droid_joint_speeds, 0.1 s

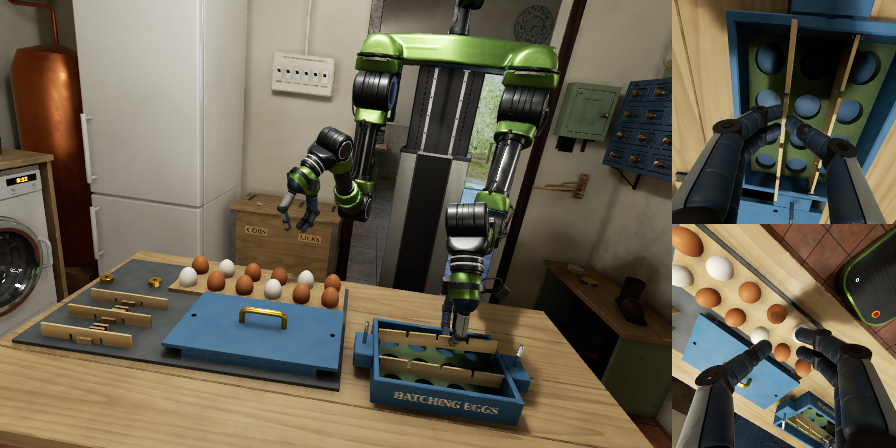R joints 5 1 137 -22 -93 -161, 467 -304 180, 11 -8 -99, -82 56 -14, 25, tips 0 -22 145, 12 20 146, -12 20 146. L joints -14 25 87 -16 -82 -158, 634 117 78, -12 3 -99, 97 20 -11, 0, tips 0 8 145, 12 -7 146, -12 -7 146. Torso joints 599. Base. Camera 1325 27 501, -92 -24 -32, -29 95 12

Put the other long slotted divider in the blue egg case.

[0.00, 0.00, 0.00, 0.00, 0.00, 0.00, 0.80, 0.000, 0.000, 0.000, 0.000, 0.000, 0.000, 0.000, 0.000, 0.000, 0.00, -0.01, -0.02, 0.00, 0.02, 0.01, 1.00, 0.000, 0.000, 0.000, 0.000, 0.000, 0.000, 0.000, 0.000, 0.000, 0.000, 0.000, 0.000, 0.00]
